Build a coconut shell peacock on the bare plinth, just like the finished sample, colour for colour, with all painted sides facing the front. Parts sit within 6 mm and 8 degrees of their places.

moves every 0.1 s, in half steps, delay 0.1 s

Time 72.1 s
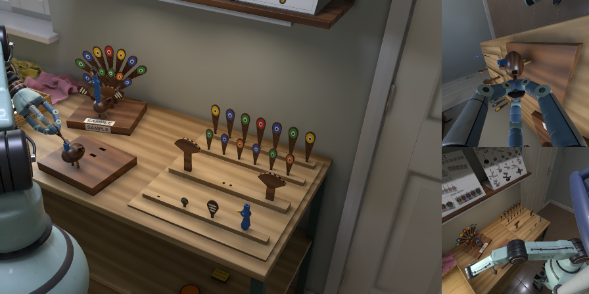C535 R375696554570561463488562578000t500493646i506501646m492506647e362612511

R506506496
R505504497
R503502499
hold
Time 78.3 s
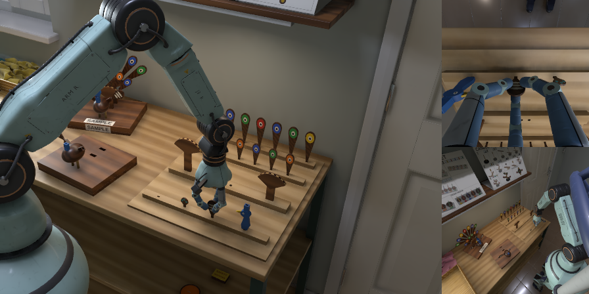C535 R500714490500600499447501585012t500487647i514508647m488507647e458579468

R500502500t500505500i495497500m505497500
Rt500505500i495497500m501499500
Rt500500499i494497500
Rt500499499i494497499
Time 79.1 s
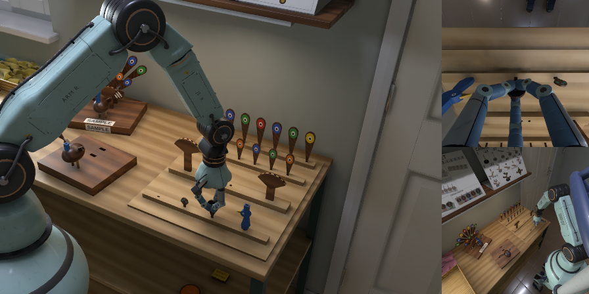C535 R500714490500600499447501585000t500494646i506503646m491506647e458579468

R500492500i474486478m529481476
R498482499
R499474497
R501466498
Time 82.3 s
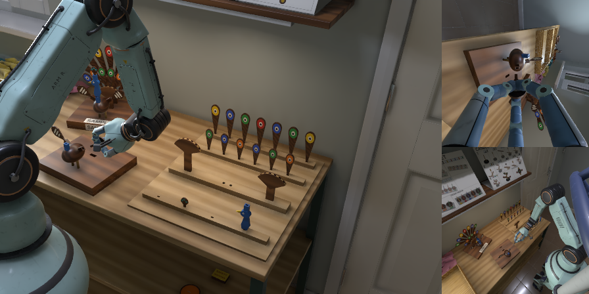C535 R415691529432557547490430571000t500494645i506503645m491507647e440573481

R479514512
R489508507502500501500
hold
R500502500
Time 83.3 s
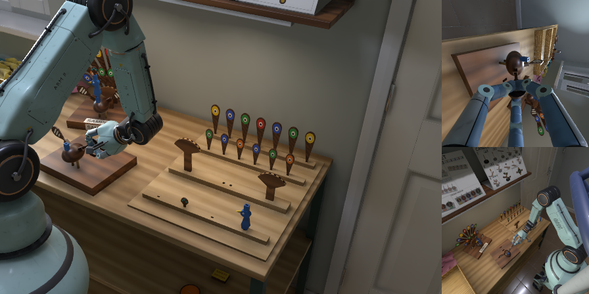C535 R412694531432556547491429570000t500494645i506503645m491507647e439575484

R495506503
R495504503
R495502503
R495504503
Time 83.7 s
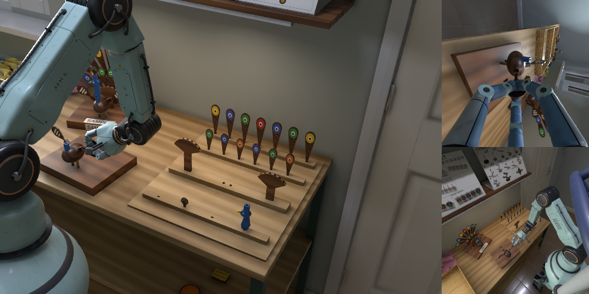C535 R411695532433557547490430570000t500494645i506503645m491507647e439576485

R497504503
R497504503
R495504503
R492506504
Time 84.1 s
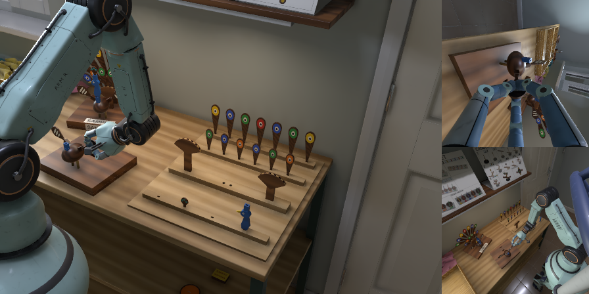C535 R410696533433557547490430570000t500494645i506503645m492507647e439577486

R500500500
hold
hold
hold
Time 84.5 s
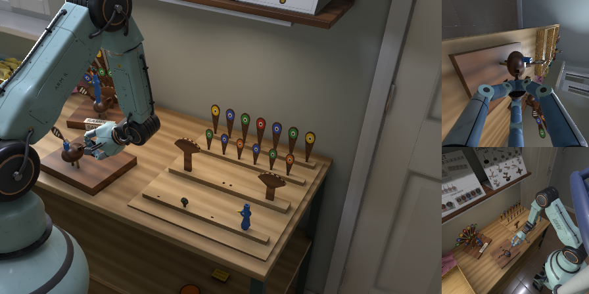C535 R410696533433557547490430570000t500494645i506502645m492507647e439576485

hold
hold
R501498498
R503496497
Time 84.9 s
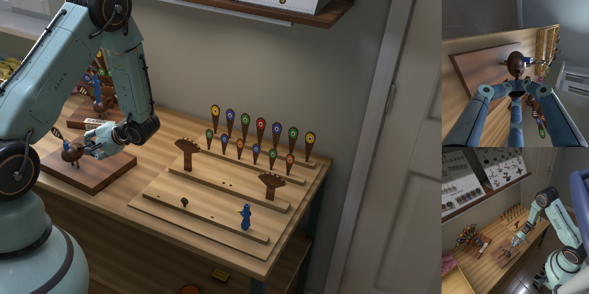C535 R410696532433557547490430570000t500494645i506502645m492507647e439576485

R505496497
R505498497
R503498499
hold
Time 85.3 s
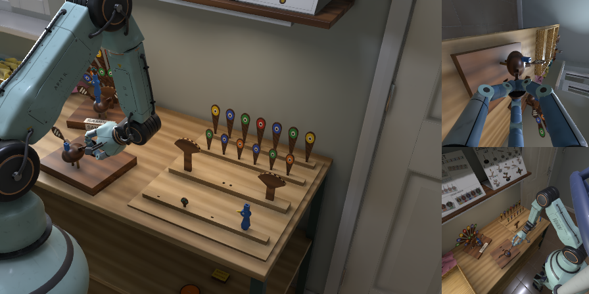C535 R411695532433557547490430570000t500494645i506502645m492507647e439576485

hold
hold
R500500500498502499500
R502498501494504498500
R502498501494504498500
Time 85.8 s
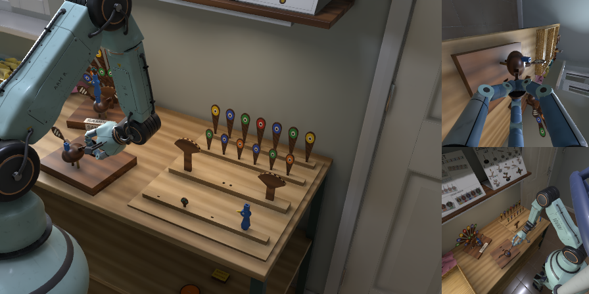C535 R411695532433558547491431571000t500494645i506502645m492507647e439576484

R500500500
R497502501
R497502503
R495502503
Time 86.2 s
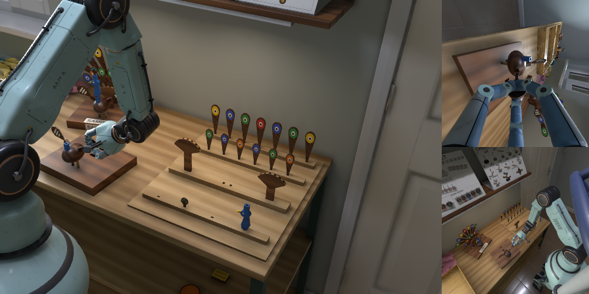C535 R411695532434559547491432573000t500494645i506502645m492507647e438575484

R495504503
R495504503
R495504503
R494506504
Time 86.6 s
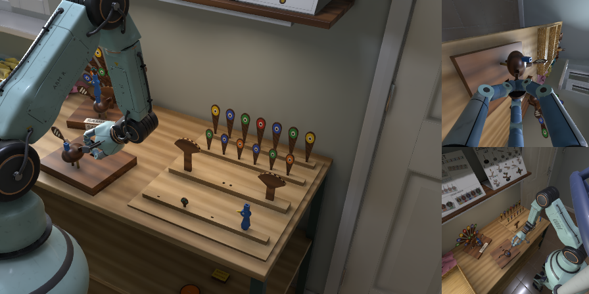C535 R410696533434559547491432573000t500494645i506502645m492507647e437575485

R494506504
R494506504
R492506504
R492504504
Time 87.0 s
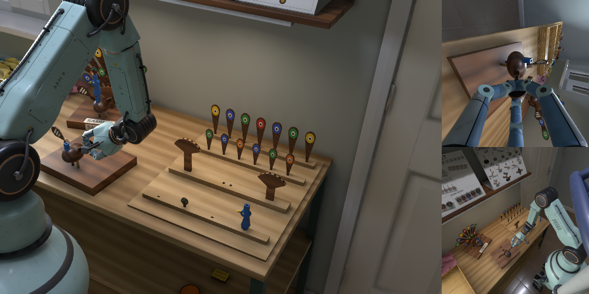C535 R409697534434559547491432573000t500494645i506502645m492507647e437576486

R495504503
R497504501
hold
hold
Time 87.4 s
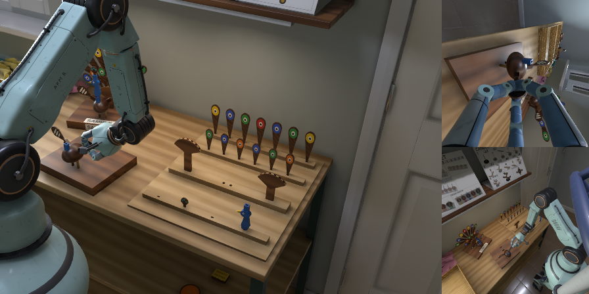C535 R408698534434559547491432573000t500494645i506502645m492507647e437577487

Rt500516490i480489485m522485484
Rt500506497i493496496m508494496
Rt500499500i501500500m499500500
R501500498t500497500i503502500m498501500
R501500496t500495499i504502499m496502499
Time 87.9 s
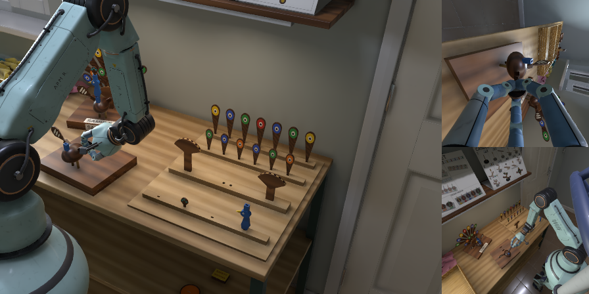C535 R408698534434559547491432573003t500493646i507503646m490508648e437577487

R504498495t500484500i513508500m486507498
R516494490t500480501i517511501m481509498
R529490482m487506500
R544486474m494502501
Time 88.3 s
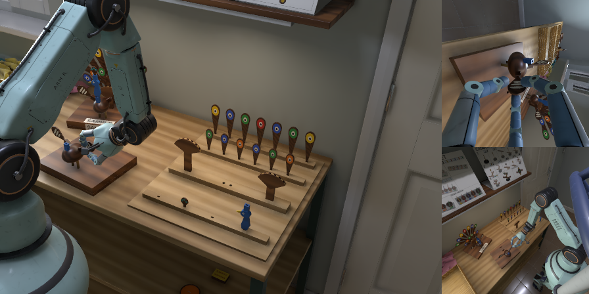C535 R410697532434559547491432573034t500476646i520511646m476514646e437576486

R558482470m500500501
R575480470497498497500t500499500
R591480473496498492500
R597478479495498490500
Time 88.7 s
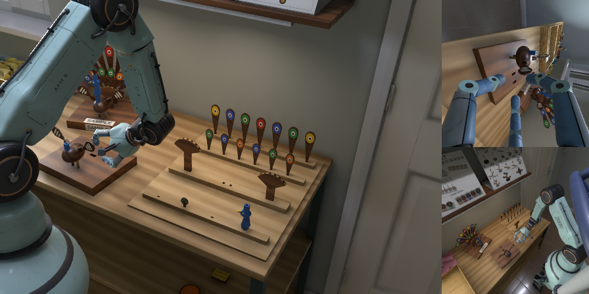C535 R424693526435561546490433574043t500471647i526515647m474515647e443574479

R600478482492496487500
R600478484489496482500
R601478486486496477500
R600476488487496475500
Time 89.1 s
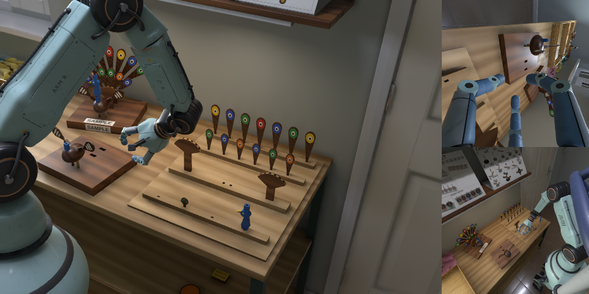C535 R449688521443572539479441578043t500471647i526515647m474515647e447570469

R598476490486494477500
R602474491485494476500
R599476494485496474500
R601476495485496474500
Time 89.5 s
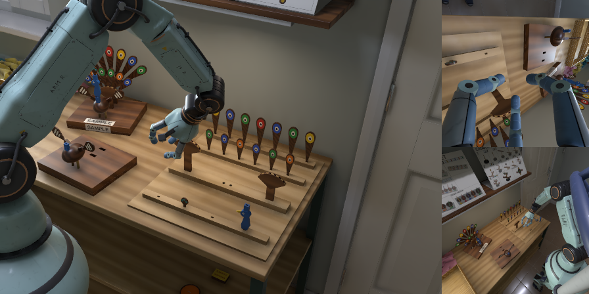C535 R472683518456585529467454582043t500471647i526515647m474515647e448568466

R599476494487494475500
R601478493487494475500
R599482492487496475500
R601488493485496474500
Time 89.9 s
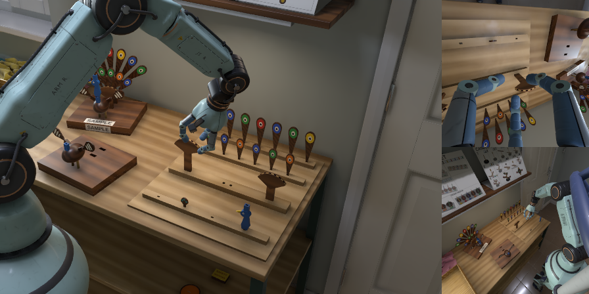C535 R491678516469593520458467584043t500471647i526515647m474515647e450570466

R603492493485496474500
R601500493487496475500
R600506490487494475500
R600516490488494477500
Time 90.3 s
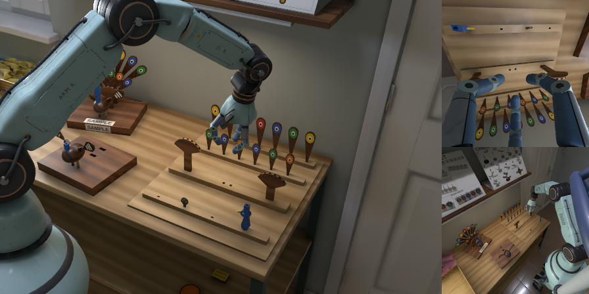C535 R514677514486598510451484585043t500471647i526515647m474515647e456576467

R600526490490496480500
R592538488492498485500
R581546488494498487500
R557552493
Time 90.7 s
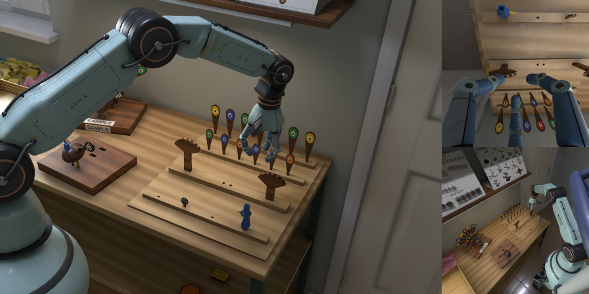C535 R535683511498600502447497585043t500471647i526515647m474515647e464588469

R532552498499500496500
R513542500499500496500
R502528501
R499514502
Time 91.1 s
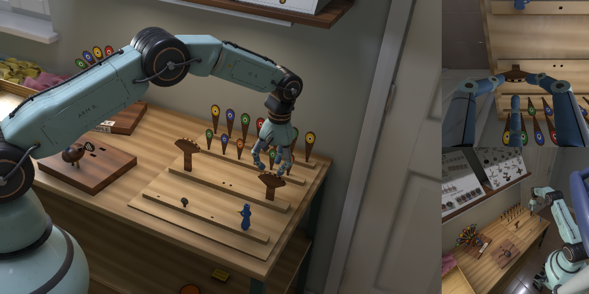C535 R542693510501600501447500585043t500471647i526515647m474515647e470598470

hold
hold
hold
R498512499t500505500i496498500m505497500
R496522499
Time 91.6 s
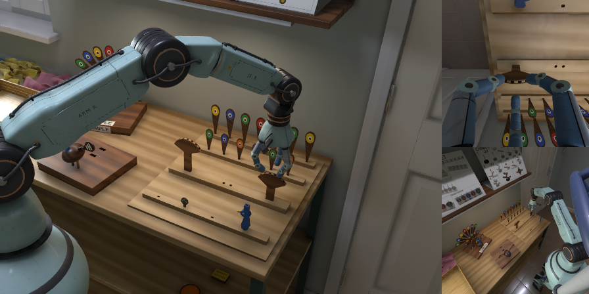C535 R542694510501600501447500585043t500471647i526515647m474515647e470599471

R498532499502500501500t500505500i496498500m505497500
R500538500t500505500i496497500m505497500
R500538500t500505500i496497500m505497500
R500534500t500505500i496497500m505497500
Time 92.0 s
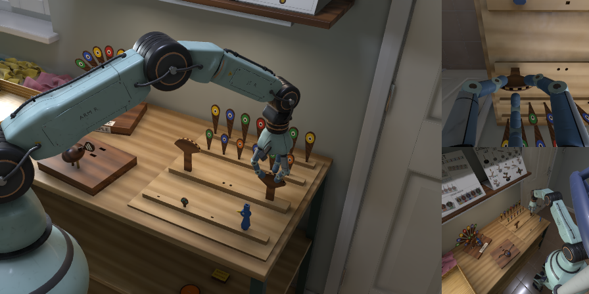C535 R541701510501600502447499585030t500478647i521512647m480512647e472603471

R500524500t500505500i495498500m505497500
R500516500t500505500i495498500m505497500
Rt500505500i495498500m505497500
R500502500t500505500i495497500m505497500
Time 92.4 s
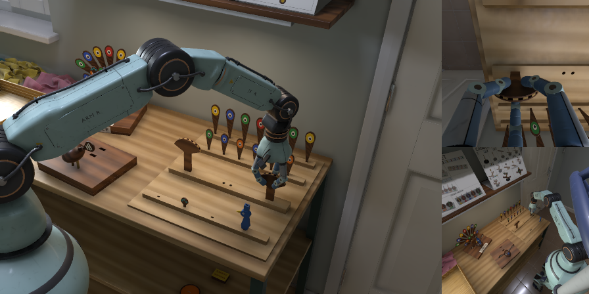C535 R541706510501600502447499585018t500484647i516509647m486509647e472605472

Rt500500499i495497500m501499499
Rt500499500i495497500
Ri494497499
Ri494497499
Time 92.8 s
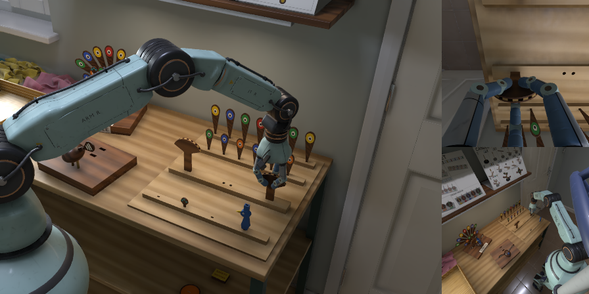C535 R541706510501600502447499585015t500484647i513507647m485508648e472605472

Rt500504498i493497496m507496496
R500498500t500513493i483492489m519490489
R500496500t500521488i475487480m528485481
R500490500t500520488i474488479m530483478
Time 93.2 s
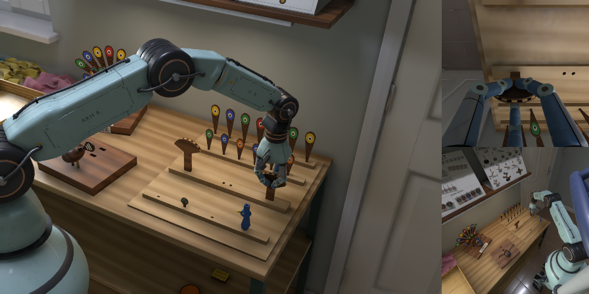C535 R541706510501600502447499585007t500489644i507500644m486508647e472604471

R500482500t500517490i477491483
R500472500m530482477
R500464500i477492483
R500456500
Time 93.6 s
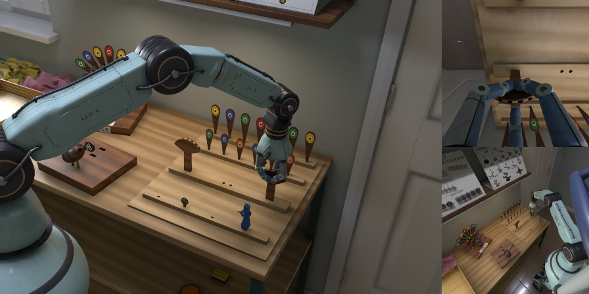C535 R541701510501600502447499585005t500490644i506499643m487508646e471601471

R500462500i476491482m528481478
R500472500
hold
hold
